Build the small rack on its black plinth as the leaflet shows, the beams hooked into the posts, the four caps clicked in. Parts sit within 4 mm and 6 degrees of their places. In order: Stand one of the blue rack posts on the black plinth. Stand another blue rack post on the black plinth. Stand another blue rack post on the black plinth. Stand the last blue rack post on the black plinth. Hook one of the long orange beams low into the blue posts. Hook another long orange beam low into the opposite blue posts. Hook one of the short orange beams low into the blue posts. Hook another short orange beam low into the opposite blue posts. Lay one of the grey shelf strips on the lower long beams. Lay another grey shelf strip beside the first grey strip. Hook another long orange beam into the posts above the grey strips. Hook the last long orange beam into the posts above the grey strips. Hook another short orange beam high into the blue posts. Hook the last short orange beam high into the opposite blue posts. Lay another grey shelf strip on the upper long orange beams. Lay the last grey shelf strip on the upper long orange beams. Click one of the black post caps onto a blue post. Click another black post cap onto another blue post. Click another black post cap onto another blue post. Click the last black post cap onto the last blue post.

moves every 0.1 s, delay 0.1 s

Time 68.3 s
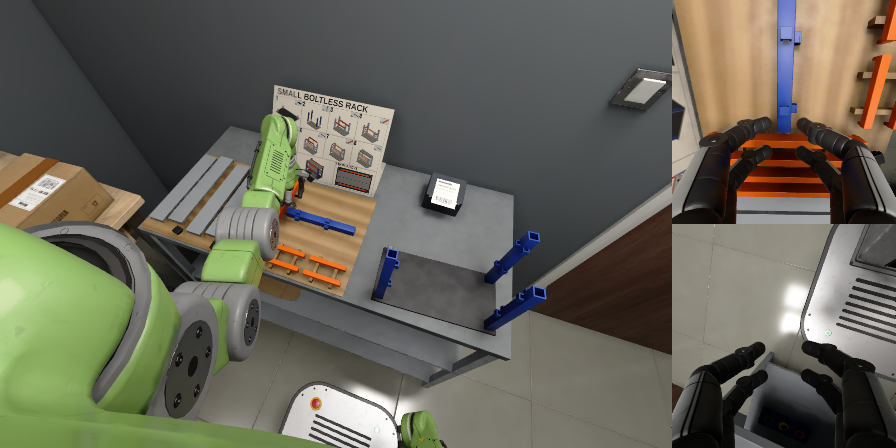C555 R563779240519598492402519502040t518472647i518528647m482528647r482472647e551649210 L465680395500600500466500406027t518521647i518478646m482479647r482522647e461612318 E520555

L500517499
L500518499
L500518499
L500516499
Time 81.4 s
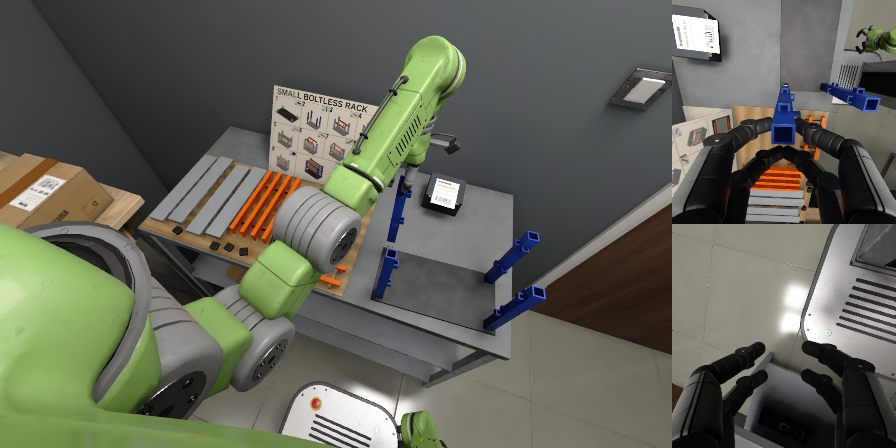C555 R563779240519598492402519502040t518472647i518528647m482528647r482472647e551649211 L537623360495600501471500404017t518516646i518482646m482495646r482505646e494586303 E520555

L503506496e501504497
L500508498e499505497
L499508499e499505498
L499508499501499500500e499505498
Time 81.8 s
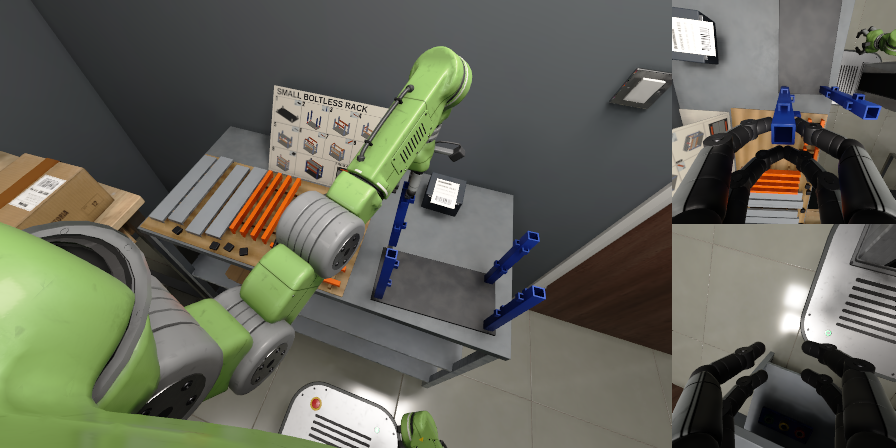C555 R563779240519598492402519502040t518472647i518528647m482528647r482472647e551649210 L538627359495600501471499404017t518516646i518482646m482495646r482505646e494588302 E520555

L499507499e499505498
L499506499
L499504499
L499502499
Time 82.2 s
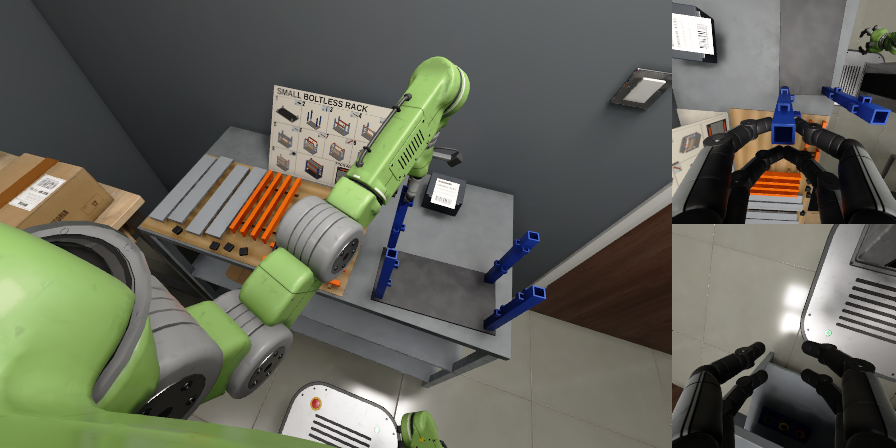C555 R563779240519598492402519502040t518472647i518528647m482528647r482472647e551649210 L538630360495600502472500404017t518516646i518482646m482495646r482505646e494590301 E520555

hold
hold
hold
hold
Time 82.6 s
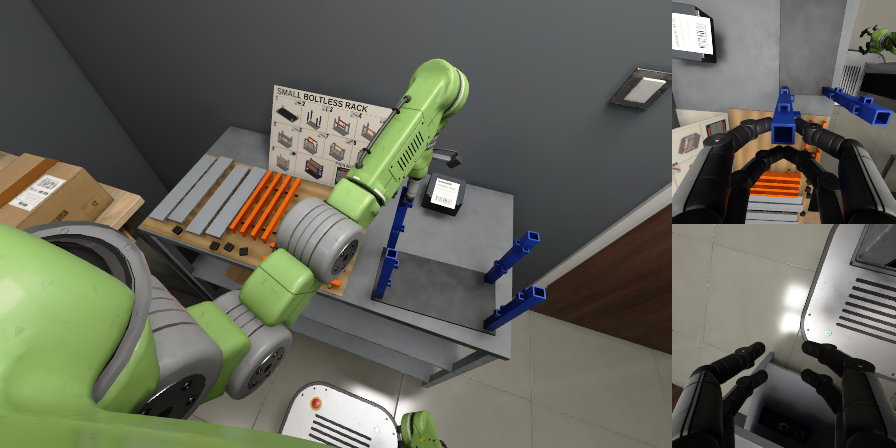C555 R563779240519598492402519502040t518472647i518528647m482528647r482472647e551649210 L538630360495600502472500404017t518516646i518482646m482495646r482505646e494590301 E520555

hold
L498499499
hold
L498498499
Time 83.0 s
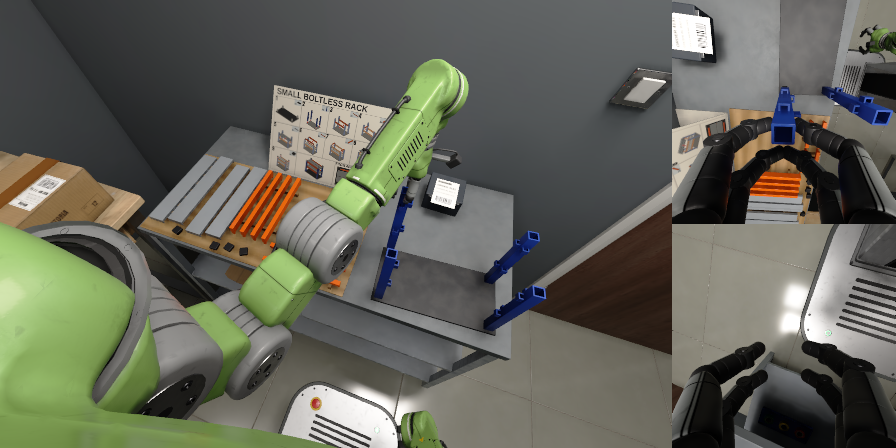C555 R563779240519598492402519502040t518472647i518528647m482528647r482472647e551649210 L537630360495600502472500404017t518516646i518482646m482495646r482505646e494590301 E520555

hold
hold
hold
hold
